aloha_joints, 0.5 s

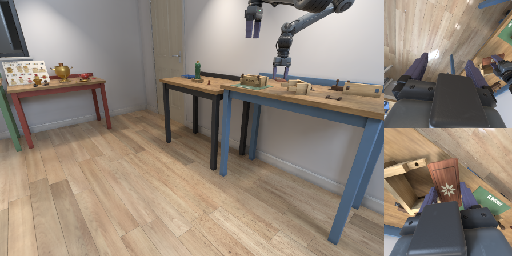R joints 20 47 -50 78 -58 -34 -25, 378 -355 957, 1 1 -100, 88 48 1, 58. L joints 23 -8 -40 88 23 -112 19, 462 -34 1194, 0 0 -100, 0 -100 0, 94. Torso joints 757. Base. Camera 63 1051 1148, 54 -75 -37, -82 -58 -1
[0.397, -0.147, -0.704, 1.537, 0.394, -1.961, 0.337, 1.00, 0.345, 0.816, -0.872, 1.356, -1.005, -0.591, -0.438, 0.62, 0.757, 0.000, 0.000, 0.000]

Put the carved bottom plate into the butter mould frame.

[0.397, -0.148, -0.703, 1.537, 0.394, -1.961, 0.336, 1.00, 0.372, 0.764, -0.906, 1.250, -0.959, -0.583, -0.526, 0.51, 0.757, 0.000, 0.000, 0.000]
